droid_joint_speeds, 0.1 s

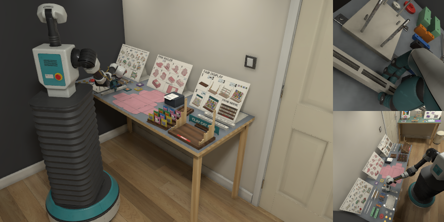R joints 41 -2 53 28 -70 -54, 614 -128 819, 0 0 -100, 63 78 0, 17, tips 15 30 124, 24 62 126, 6 62 125, -10 40 62, -21 40 56. Torso joints 395. Base. Camera -1560 -863 1798, 88 11 -47, 12 -99 0

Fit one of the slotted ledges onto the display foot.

[-0.01, -0.01, 0.18, -0.04, -0.14, 0.09, 0.98, 0.000, 0.000, 0.000, 0.000, 0.000, 0.000, 0.000, 0.000, 0.000, 0.000, 0.000, -0.013, 0.000, 0.000, 0.000, 0.000, 0.000, 0.000, 0.00]
